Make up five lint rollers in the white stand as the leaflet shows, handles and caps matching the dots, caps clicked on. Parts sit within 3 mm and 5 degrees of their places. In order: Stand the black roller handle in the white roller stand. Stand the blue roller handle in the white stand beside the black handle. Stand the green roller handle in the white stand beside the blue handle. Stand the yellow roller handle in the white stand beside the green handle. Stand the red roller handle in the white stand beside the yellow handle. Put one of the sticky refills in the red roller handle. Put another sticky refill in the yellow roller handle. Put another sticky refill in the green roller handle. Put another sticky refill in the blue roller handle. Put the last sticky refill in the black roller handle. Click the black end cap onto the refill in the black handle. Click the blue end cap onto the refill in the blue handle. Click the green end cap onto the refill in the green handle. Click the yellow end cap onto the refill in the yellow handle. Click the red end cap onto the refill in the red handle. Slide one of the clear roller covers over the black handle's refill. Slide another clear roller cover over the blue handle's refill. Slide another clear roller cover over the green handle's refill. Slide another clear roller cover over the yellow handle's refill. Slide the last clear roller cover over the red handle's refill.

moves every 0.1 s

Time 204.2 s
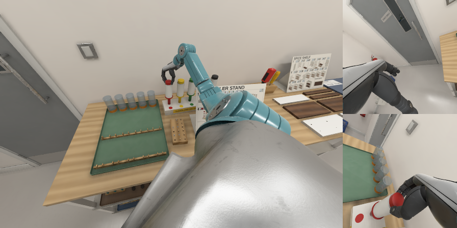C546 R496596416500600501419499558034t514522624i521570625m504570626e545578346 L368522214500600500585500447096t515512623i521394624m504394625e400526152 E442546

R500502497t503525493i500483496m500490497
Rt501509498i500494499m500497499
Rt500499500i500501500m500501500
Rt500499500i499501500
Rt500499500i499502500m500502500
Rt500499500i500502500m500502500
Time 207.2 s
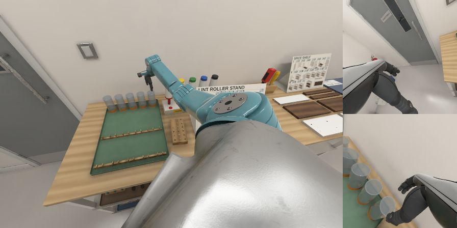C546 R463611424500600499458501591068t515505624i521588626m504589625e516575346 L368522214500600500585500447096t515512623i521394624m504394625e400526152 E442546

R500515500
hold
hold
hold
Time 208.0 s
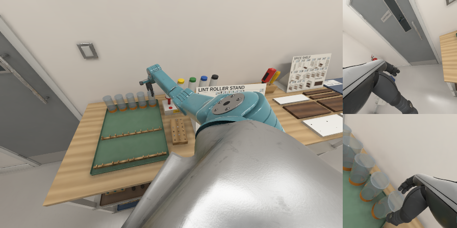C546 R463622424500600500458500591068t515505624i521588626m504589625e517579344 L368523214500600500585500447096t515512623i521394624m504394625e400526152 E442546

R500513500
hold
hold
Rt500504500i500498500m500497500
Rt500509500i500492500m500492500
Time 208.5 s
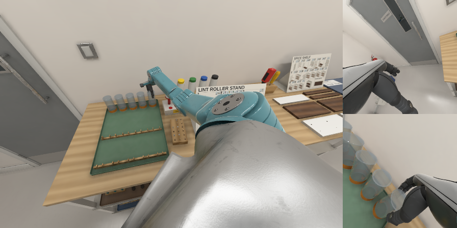C546 R463624424500600500458500591065t515507624i521587626m504588625e516580344 L368522214500600500585500447096t515512623i521394624m504394625e400526152 E442546

Rt500512500i500489500m500488500
Rt500501500i500493500m500493500
Rt501507500m500499500
Rt501518498i500492499m500498499
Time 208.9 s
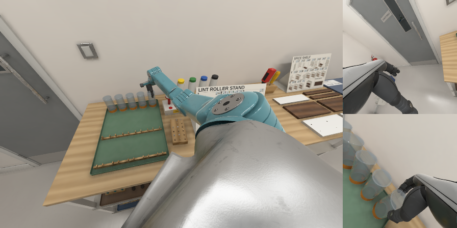C546 R463624424500600500458500591053t515512624i521581626m504581625e516580344 L368522214500600500585500447096t515512623i521394624m504394625e400526152 E442546

Rt502529495i500486498m500495498
Rt502526495m500493498
Rt502526494i499481497m500489498
hold
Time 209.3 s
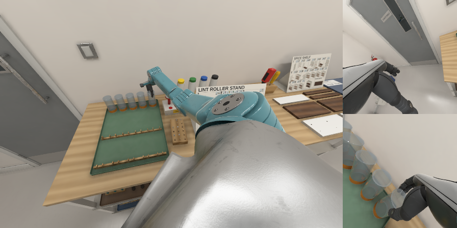C546 R463624424500600500458500591050t515516624i521581626m504581625e517580344 L368523214500600500585500447096t515512623i521394624m504394625e400526152 E442546

hold
R500486500
R501471500500501500500
R502456501500504500500
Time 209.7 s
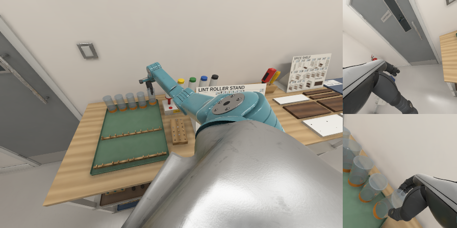C546 R463616424500600500459500591049t515516624i521579625m503581625e517579344 L368523214500600500585500447096t515512623i521394624m504394625e400526152 E442546

R504448502500508500500
R507444503500511500500
R512444505500513500500
R517446507500514500500
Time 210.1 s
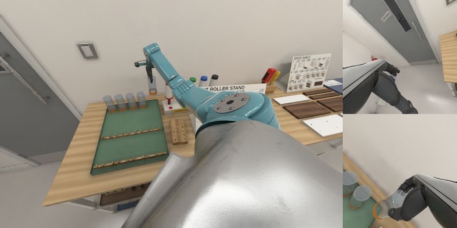C546 R467593426499600501475499597049t515516624i521579625m503581625e516572348 L368523214500600500585500447096t515512623i521394624m504394625e400526152 E442546

R523449509500515499500
R531455512500515499500
R537461514500514500500
R543469517500514500500
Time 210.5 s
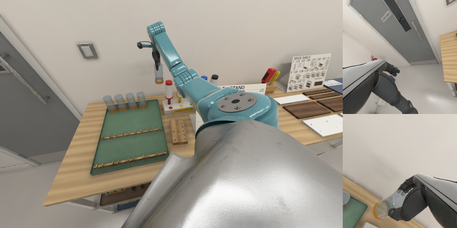C546 R481574431500600501496499600049t515516624i521579625m503581625e517562352 L368523214500600500585500447096t515512623i521394624m504394625e400526152 E442546

R548476519500514500500
R551482519500514500500
R552486517500514500500
R554488515500515499500t500526494i499484497m501489498
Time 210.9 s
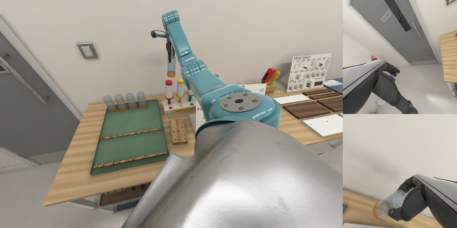C546 R503567439500600500517500599049t515516624i521579625m503581625e524554355 L368523214500600500585500447096t515512623i521394624m504394625e400526152 E442546

R554488512500515499500
R555487508500514500500
R556487505500514500500
R556488502500514500500
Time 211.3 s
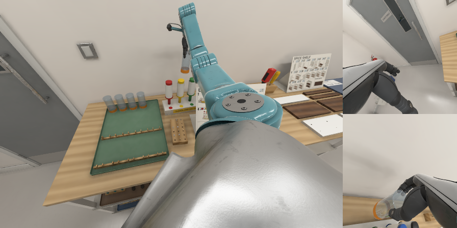C546 R524562442500600500535500594049t514516624i521579625m504581625e532548357 L368523214500600500585500447096t515512623i521394624m504394625e400526152 E442546

R555488499500514500500
R555488495500515499500
R555488492500515499500
R556489491500514499500
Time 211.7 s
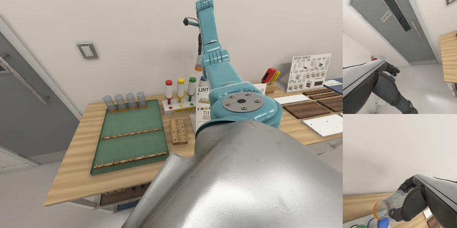C546 R550557440500600500556500583049t514516624i521579625m504581625e541545356 L368523214500600500585500447096t515512623i521394624m504394625e400526152 E442546

R556492490500514500500
R555498489500513500500
R552504490500510500500
R537512493500506499500
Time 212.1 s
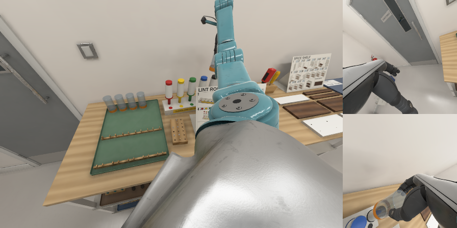C546 R573557436499600500569500572049t514516624i521579625m504581625e552544354 L368522214500600500585500447096t515512623i521394624m504394625e400526152 E442546

R520517496500503499500
R508513499
hold
hold
Rt503526494
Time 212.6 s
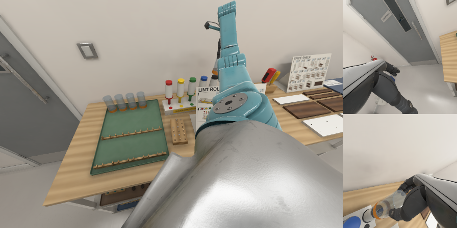C546 R576561435500600500571500571049t514516624i521579625m504581625e556547353 L368523214500600500585500447096t515512623i521394624m504394625e400526152 E442546

R499501500
R498508501499500499500
R498515501499500498500
R498519501499500498500
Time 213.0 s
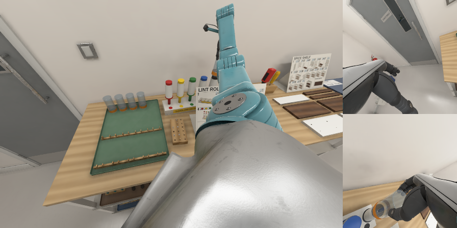C546 R576564435502600499571499571049t515516624i521579625m504581625e555549353 L368523214500600500585500447096t515512623i521394624m504394625e400526152 E442546

R499519501
R500516500
R500512500
hold
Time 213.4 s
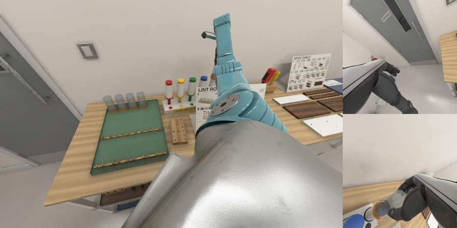C546 R576571435503600499571499571049t515516624i521579625m504581625e555554352 L368522214500600500585500447096t515512623i521394624m504394625e400526152 E442546

R500502500
hold
hold
R500511500
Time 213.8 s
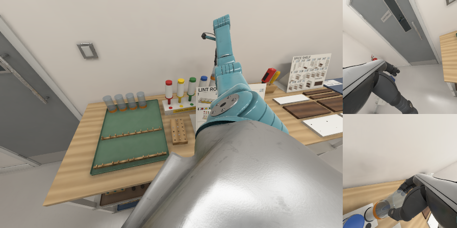C546 R576572436503600499571499571049t515516624i521579625m504581625e555554352 L368522214500600500585500447096t515512623i521394624m504394625e400526152 E442546

R500523500
R500533500
R500537500
R500536499e501520493
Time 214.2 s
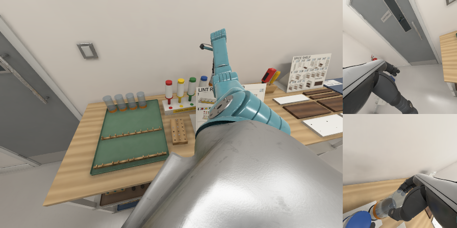C546 R576586435502600499570499571049t515516624i521579625m504581625e554562350 L368523214500600500585500447096t515512623i521394624m504394625e400526152 E442546

R500531499e502516493
R500523500
R500516500t501526494m502489497
R500507500
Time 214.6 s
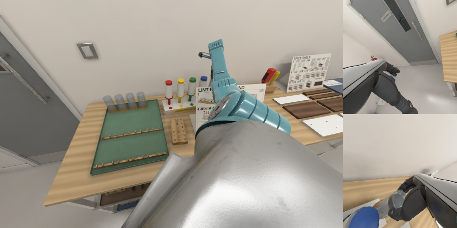C546 R576595435503600499571499571049t515516624i521579625m504581625e555568348 L368523214500600500585500447096t515512623i521394624m504394625e400526152 E442546

hold
hold
hold
Rt500520497i499488499m501492499
Rt500507500i500496500m500497500
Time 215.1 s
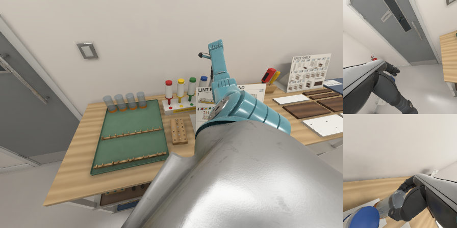C546 R576595435503600499571499571050t515515624i521579625m505581625e555568348 L368523214500600500585500447096t515512623i521394624m504394625e400526152 E442546

Rt500499500i500501500m500501500
Ri500501500m500501500
Rt500499500i500502500m500502500
Rt500498500i500502500m500502500
Rt500493500i500506500m500506500
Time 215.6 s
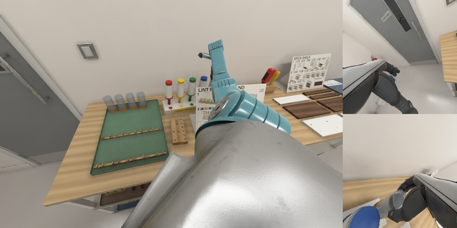C546 R576595435503600499571499571055t515512624i521581626m505583625e555568348 L368523214500600500585500447096t515512623i521394624m504394625e400526152 E442546

Rt501492500i500507500m500507500
Rt500495500i500505500m500504500
Rm499500500
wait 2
R500487500m500499500
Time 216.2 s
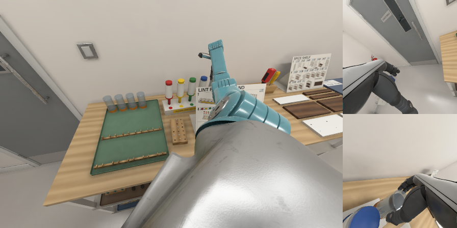C546 R576596435503600499570499571067t515506624i522587626m504588625e555568348 L368523214500600500585500447096t515512623i521394624m504394625e400526152 E442546

R496474500
R482469499500496500500
R465472497500491500500
R453482495500487501500
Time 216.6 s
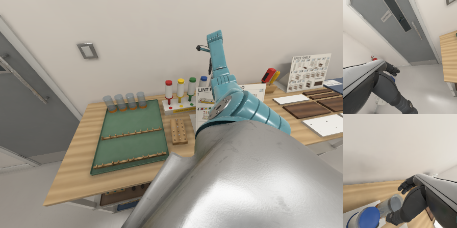C546 R570585435503600499568499574067t515506624i522587626m504587625e553565350 L368523214500600500585500447096t515512623i521394624m504394625e400526152 E442546

R447491494500485501500
R445496495499483501500
R444498495499483501500m500501500
R444499494500483501500
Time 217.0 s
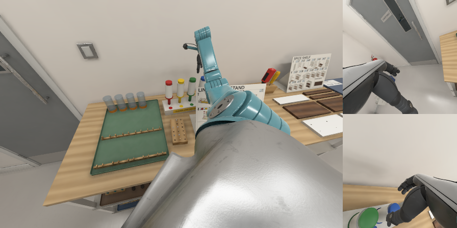C546 R545581433502600500547499588067t515506624i522587626m504587625e547570349 L368523214500600500585500447096t515512623i521394624m504394625e400526152 E442546

R444499494500483501500
R444499494500483501500
R444499495499483501500t500499500i500501500
R444499495499483501500
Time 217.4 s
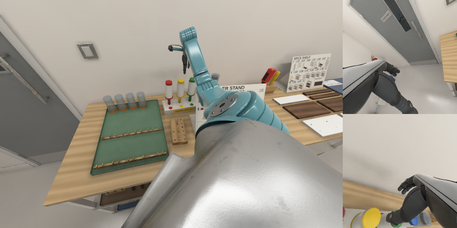C546 R524581430502600500527499596067t515506624i522587626m504588625e539572350 L368523214500600500585500447096t515512623i521394624m504394625e400526152 E442546

R445498494500483501500
R445499494500483501500
R448499495500485501500
R458500496500490501500
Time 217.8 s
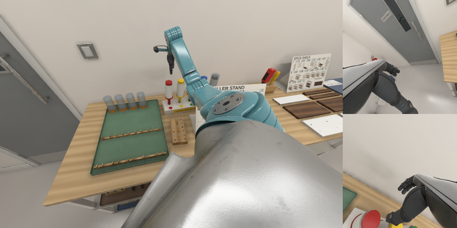C546 R498580428501600500500500600068t515505624i522588626m504588625e529571350 L368523214500600500585500447096t515512623i521394624m504394625e400526152 E442546

R470501497500495501500
R484500498500498501500
hold
hold
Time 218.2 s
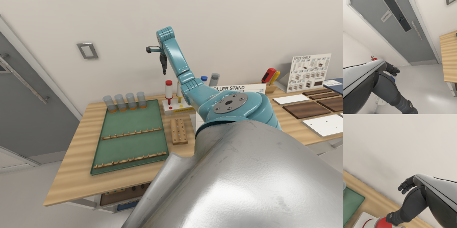C546 R490580427501600500495500600068t515505624i522588626m504588625e524570350 L368523214500600500585500447096t515512623i521394624m504394625e400526152 E442546

hold
B501501500
B507506500
B518516499
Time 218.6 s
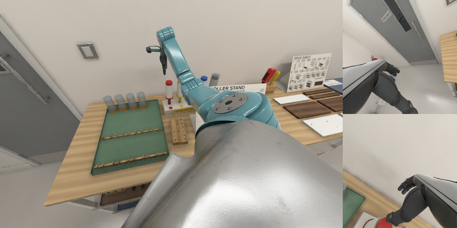C546 R490580427500600500495500600068t515505624i522588626m504588625e523570350 L368522214500600500585500447096t515512623i521394624m504394625e399526152 E442546

B529526499
B535531499
B535531499
B528525499
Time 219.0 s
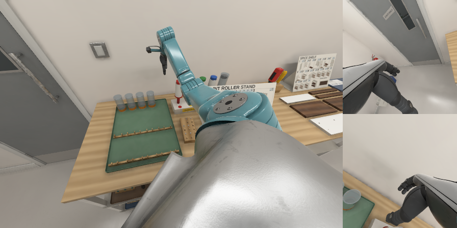C546 R490580427501600500495500600068t515505624i522588626m504588625e525570350 L368523214500600500585500447096t515512623i521394624m504394625e401526152 E442546

B516514500
hold
L505498501
R503501501
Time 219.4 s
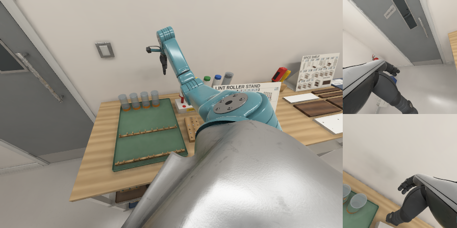C546 R490580427501600500495500600068t515505624i522588626m504588625e524570350 L368523214500600500585500447096t515512623i521394624m504394625e399526152 E442546

hold
hold
hold
hold
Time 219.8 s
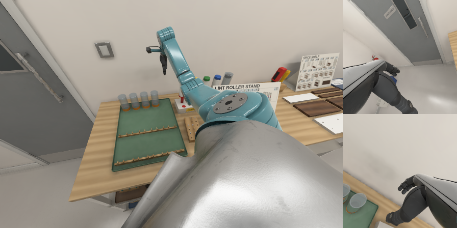C546 R490580427501600500495500600068t515505624i522588626m504588625e525570350 L368523214500600500585500447096t515512623i521394624m504394625e400526152 E442546

R493506499500499500500
R483513498500498500500
R472522497500495500500
R467528497500493500500
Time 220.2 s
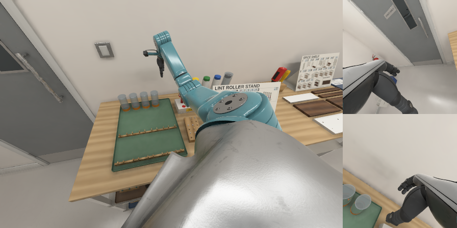C546 R484585426500600500491500600068t515505624i522588626m504588625e522572349 L368523214500600500585500447096t515512623i521394624m504394625e400526152 E442546

R466534496500492500500
R468536497500492501500
R477540498500492501500
R487542498500492500500
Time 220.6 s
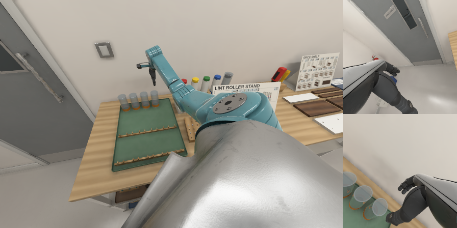C546 R471601425500600500480500598068t515505624i522588626m504588625e516576346 L368523214500600500585500447096t515512623i521394624m504394625e400526152 E442546

R494536499500495500500
R498525500501498501500
R500513500501499501500
R500505500
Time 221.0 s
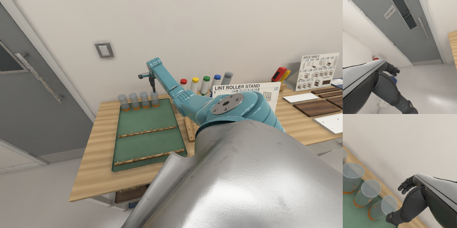C546 R469612424500600500474500597068t515505624i522588626m504588625e517580343 L368523214500600500585500447096t515512623i521394624m504394625e400526152 E442546

hold
hold
R500507500
R500515500
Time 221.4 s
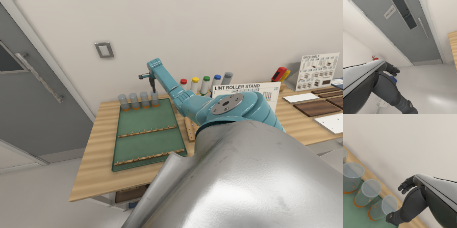C546 R469613425500600500474499597068t515505624i522588626m504588625e517581343 L368523214500600500585500447096t515512623i521394624m504394625e400526152 E442546

R500522499
R500523500
R500520500
R500514500
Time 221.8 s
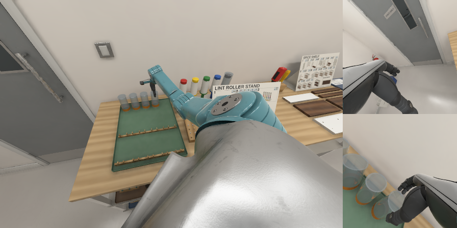C546 R469622424500600500474500597068t515505624i522588626m504588625e517583342 L368523214500600500585500447096t515512623i521394624m504394625e400526152 E442546

hold
R500502500
hold
Rt500505500i500495500m500494500
Rt500511500i500489500m500489500
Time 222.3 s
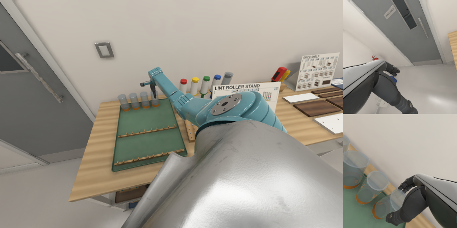C546 R469624424500600500474500597066t515506624i522587626m504587625e517583341 L368523214500600500585500447096t515512623i521394624m504394625e400526152 E442546

Rt500511500i500489500m500488500
Rt500509500i500496500m500495500
Rt500503500i499498500m500499500
Rt501514499i499492499m500497499
Rt502523496i499485497m501493498
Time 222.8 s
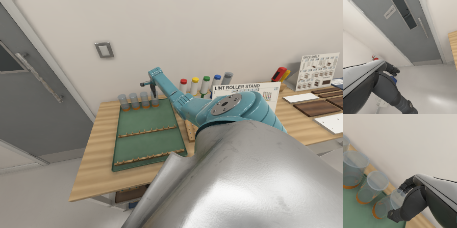C546 R469624424500600500474500597052t515512625i521580626m504580626e517583341 L368523214500600500585500447096t515512623i521394624m504394625e400526152 E442546

Rt502526495i500483497m501491498
Rt502527495i500481497m501489498
Rm500489498
hold
Rt501527494
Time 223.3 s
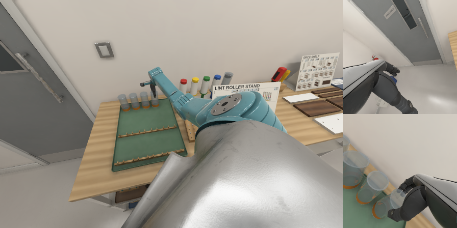C546 R469624424500600500474500597050t515513625i522579626m504578625e517583341 L368523214500600500585500447096t515512623i521394624m504394625e400526152 E442546

hold
R500493500
R500480500
R501464501500501500500
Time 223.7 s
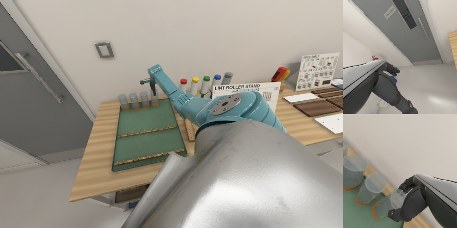C546 R469619424500600500474500597050t515513624i522579626m504578625e517583342 L368523214500600500585500447096t515512623i521394624m504394625e400526152 E442546

R503452501500503499500
R506446502499506499500
R509444504499507500500
R514445506500508500500
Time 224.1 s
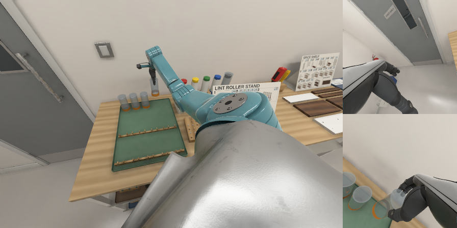C546 R472596426500600500483500599050t515513624i522579626m504578625e516576346 L368523214500600500585500447096t515512623i521394624m504394625e400526152 E442546

R520447508500508500500
R526452510500508500500
R533456513500508500500
R539464516500508499500
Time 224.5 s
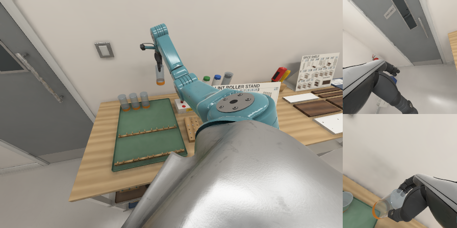C546 R484576431500600500495500600050t515513624i522579626m504578625e517565351 L368523214500600500585500447096t515512623i521394624m504394625e400526152 E442546

R545472518500508499500
R549480518500508500500
R552485518500509500500
R553487516500509500500
